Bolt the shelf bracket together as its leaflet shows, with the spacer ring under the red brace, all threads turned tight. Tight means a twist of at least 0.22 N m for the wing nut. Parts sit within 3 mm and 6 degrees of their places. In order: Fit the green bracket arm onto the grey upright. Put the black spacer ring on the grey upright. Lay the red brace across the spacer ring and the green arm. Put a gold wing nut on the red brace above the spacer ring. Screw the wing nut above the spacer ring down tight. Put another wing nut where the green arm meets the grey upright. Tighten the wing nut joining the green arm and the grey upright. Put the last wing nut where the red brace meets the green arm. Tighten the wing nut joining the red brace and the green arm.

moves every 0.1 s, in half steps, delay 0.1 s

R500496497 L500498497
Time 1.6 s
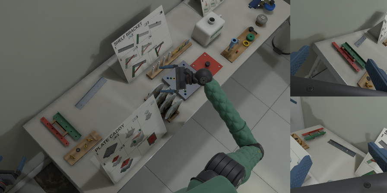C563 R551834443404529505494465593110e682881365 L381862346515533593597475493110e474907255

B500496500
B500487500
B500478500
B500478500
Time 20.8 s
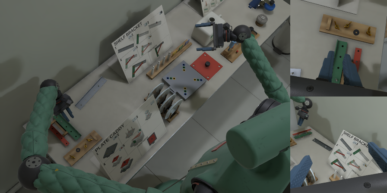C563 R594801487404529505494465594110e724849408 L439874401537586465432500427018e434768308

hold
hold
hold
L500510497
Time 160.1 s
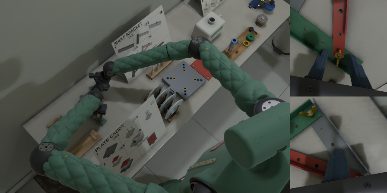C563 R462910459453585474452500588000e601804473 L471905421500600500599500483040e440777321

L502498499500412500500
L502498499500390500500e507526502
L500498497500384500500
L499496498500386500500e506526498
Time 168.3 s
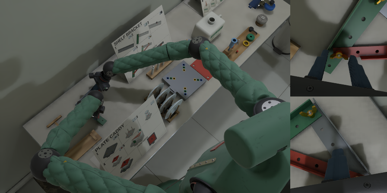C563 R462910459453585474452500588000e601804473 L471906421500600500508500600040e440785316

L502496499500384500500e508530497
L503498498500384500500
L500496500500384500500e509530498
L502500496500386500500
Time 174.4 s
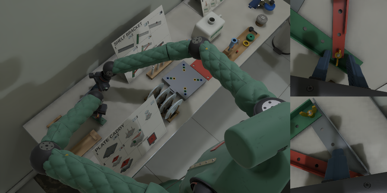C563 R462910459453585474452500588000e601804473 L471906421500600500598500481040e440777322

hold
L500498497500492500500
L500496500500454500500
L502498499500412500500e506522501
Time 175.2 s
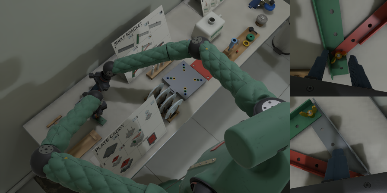C563 R462910459453585474452500588000e601804473 L471906421500600500573500569040e440781319

L502498499498384501500e507528500
L502498496500388500500
L502496499500388500500e507526500
L500498497500386500500
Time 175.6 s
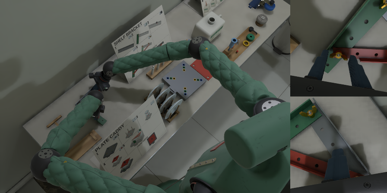C563 R462910459453585474452500588000e601804473 L471906421500600500486500599040e440785316

L503498500500386500500e508528501
L500500497500386500500
L500496500500386500500
L500498497500386500500e509530498
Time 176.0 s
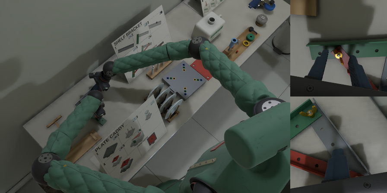C563 R462910459453585474452500588000e601804473 L471906421500600500424500565040e440790313

L502498499500386500500
L502496499500386500500
L502500496500384500500e510534497
L502498499500386500500
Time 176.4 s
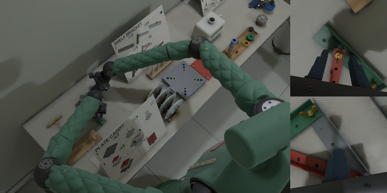C563 R462910459453585474452500588000e601804473 L471906421500600500401500487040e441795310

L502498499500386500500e512532499
L502498499500386500500
L502496499500386500500e512532496
L503498498500386500500
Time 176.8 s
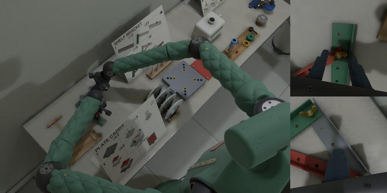C563 R462910459453585474452500588000e601804473 L471906421500600500444500417040e442800308

L500496500500388500500e514534499
L502500499500388500500
L499498498500384500500e515534496
L502500496500384500500
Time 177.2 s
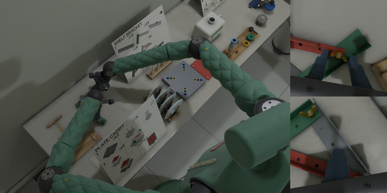C563 R462910459453585474452500588000e601804473 L471906421501600500533500406040e444807305

L502496499500386503500e517536499
L502498499500392500500
L502496499500432500500
L500498497
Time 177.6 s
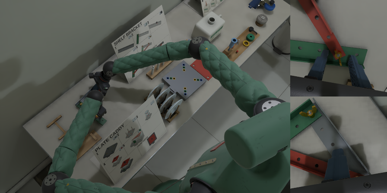C563 R462910459453585474452500588000e601804473 L471906421501600500581500441040e447813302

hold
L502498499501500502460
L502498499
L502498499500500500500
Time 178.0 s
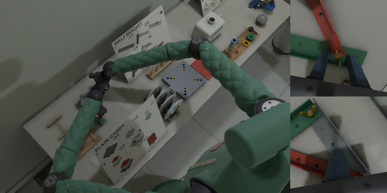C563 R462910459453585474452500588000e601804473 L471906421500600500582500442015e447813302

hold
L502498499
hold
hold
L502498499500544500500e499486521
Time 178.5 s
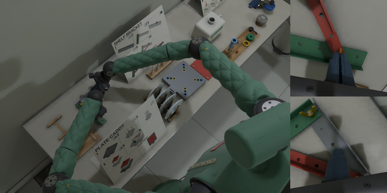C563 R462910459453585474452500588000e601804473 L471906421500600500582500442002e447813302

L502498499500588500500
L502498499500606500500e494472525
L502498499500608500500
L502498499500608500500e495474526
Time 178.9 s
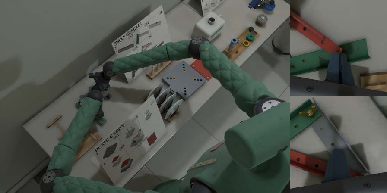C563 R462910459453585474452500588000e601804472 L471906421500600500524500403002e444807305

L503498498500608500500
L503498498500608500500e497476525
L503498498500608500500
L503498498500608500500e500478526
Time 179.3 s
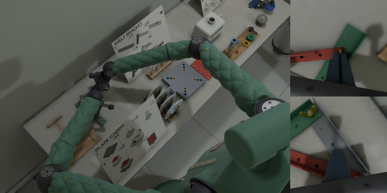C563 R462910459454585474452501588000e601804473 L471906421500600500449500414002e442801307

L502498496498610501500
L502498496498608501500
L502498496500606500500e501482524
L502498496500608500500
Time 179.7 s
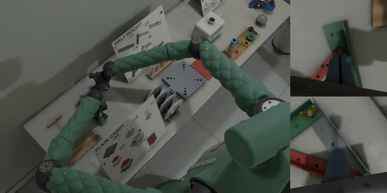C563 R462910459453585474452501588000e601804473 L471906421500600500403500476002e441795310

L502498496500610500500e502482526
L500498497500608500500
L500498497500608500500e504484525
L500498497501606502500
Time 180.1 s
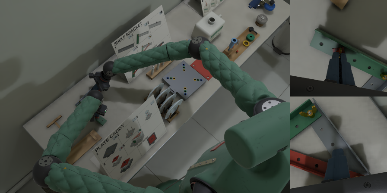C563 R462910459453585474452500588000e601804473 L471906421501600500421501561002e441790313

L500498497501606502500
L500498497500608500500e504488522
L500498497500610500500
L500498497500610500500e506488524
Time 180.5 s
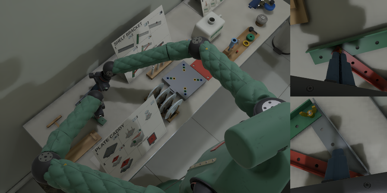C563 R462910459453585474452500588000e601804473 L471906421500600500477500597002e440786316

L500498497500608500500
L500498497500610500500e507490522
L500498497500608500500
L500498497500610500500e507492522
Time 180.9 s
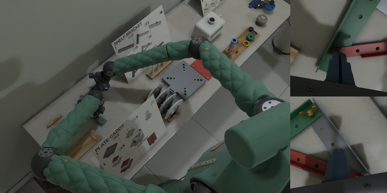C563 R462910459453585474452500588000e601804472 L471906421500600500554500584002e440782318

L500498497500606500500
L500498497500608500500e507494522
L500498497500604500500
L502498499501566502500
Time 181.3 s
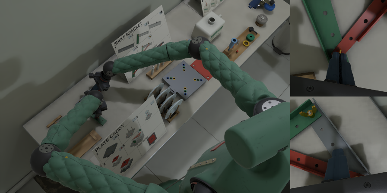C563 R462910459453585474452500588000e601804473 L471906421500600500598500518003e440778321

hold
L502498499500508500500
hold
hold
hold
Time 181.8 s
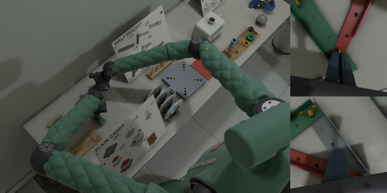C563 R462910459453585474452500588000e601804473 L471906421500600500599500514004e440778321

hold
L502498499500504500511
hold
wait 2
L502498499
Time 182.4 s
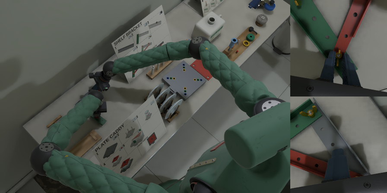C563 R462910459453585474452500588000e601804473 L471906421500600500599500513015e440778321

hold
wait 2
R503496498 L502490499
R503484498 L502476499
R506458495502500499530 L505452494500500500516
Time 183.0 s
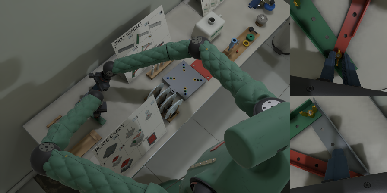C563 R462910459454585474452500588000e601803473 L471905421500600500599500513015e440777321

R513426487e505464516 L513428485e490464490
R528414474e517454525 L526416472e489454486
R542416460e527456525 L542418460e485458481
R549428455e530464522 L549428455e489468479
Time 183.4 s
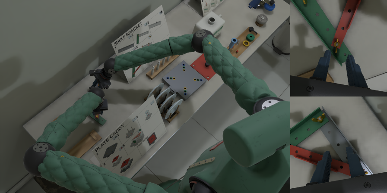C563 R466896456454585475452500588030e608792480 L474891417500600500599500513031e436766316

R543438457e525472516 L544438459e490474480
R532454466e515484509 L533456467e494482489
R521470479e508492504 L518472478
R510484487 L510484487
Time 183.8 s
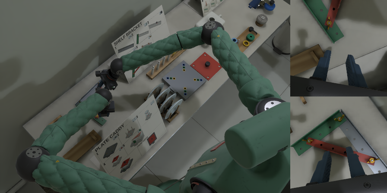C563 R474884448454585475452500588030e614785483 L483879409499600500599501513031e434760311

R507492492
hold
hold
L503496498
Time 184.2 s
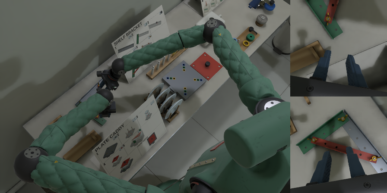C563 R475883447454585475452500588030e615784484 L483879409500600500599500513031e434760311

hold
hold
R499498496
hold
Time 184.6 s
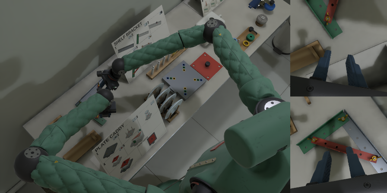C563 R475883447454585475452500588030e615784484 L484878409500600500599500513031e434760311

hold
hold
hold
hold
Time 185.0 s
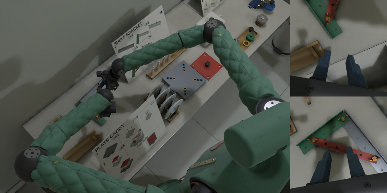C563 R475883447454585475452500588030e614784484 L484878409500600500599500513031e434760311

hold
hold
hold
hold
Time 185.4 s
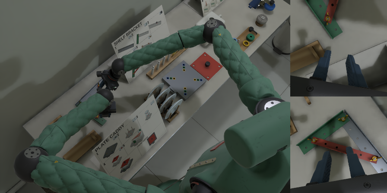C563 R475883447454585475452500588030e614784484 L484878409500600500599500513031e434760311

done
